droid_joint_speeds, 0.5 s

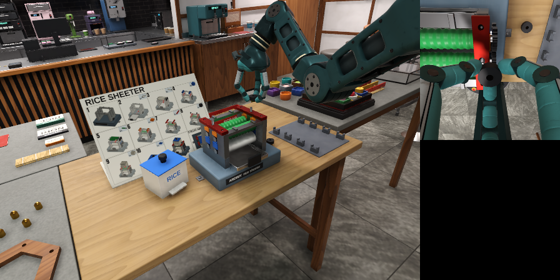R joints 45 44 83 41 -109 124, 491 -310 1024, 0 -1 -100, -85 -53 0, 24, tips 0 -20 152, 18 10 152, -17 10 151. Torso joints 715. Base. Camera 224 445 1311, 44 -75 -48, -88 -47 -7

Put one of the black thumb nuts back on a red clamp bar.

[-0.03, -0.01, 0.06, 0.02, -0.04, 0.04, 0.94, 0.000, 0.000, 0.000, 0.000, 0.000, 0.000, -0.003, -0.001, 0.002, 0.000, 0.000, 0.000, 0.000]
